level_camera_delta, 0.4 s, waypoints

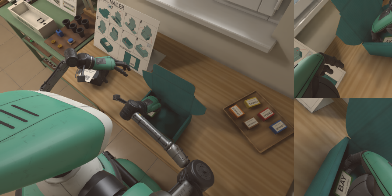R -57 851 430, 9 100 0, 63 -5 77, 51, tips 14 12 124, 24 78 125, 6 78 125, -10 43 56, -22 41 51. L -219 743 559, 17 98 5, -95 18 -24, 96, tips 16 3 124, 21 -98 126, 0 -119 121, -12 -99 122, -28 -98 106. Base. Camera 870, -8 86 51, 100 9 0

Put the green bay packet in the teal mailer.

R500501500500500500507t500496500i500503500m500503500r500500500l500500500 L500500500500500500499t500500500i500501500m500501500r500499500l500499499
